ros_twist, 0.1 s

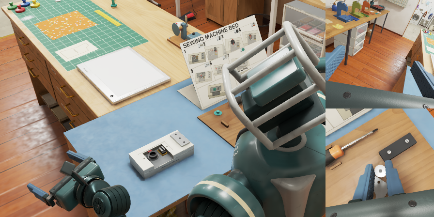R 368 -588 95, 40 -41 -82, -59 -80 11, 19. L 398 415 404, 99 5 -17, 6 -100 7, 110. Base. Camera -286 704 1082, 57 -56 -60, -74 -67 -8

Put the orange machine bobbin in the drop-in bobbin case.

right_twist: {linear: {x: 0.082, y: 0.275, z: 0.008}, angular: {x: 0.06, y: 0.10, z: 0.44}}
right_gripper: {position: 0.000}
left_twist: {linear: {x: 0.000, y: 0.000, z: 0.000}, angular: {x: 0.00, y: 0.00, z: 0.00}}
left_gripper: {position: 0.110}
cmd_vel: {linear: {x: 0.000, y: 0.000}, angular: {z: 0.00}}
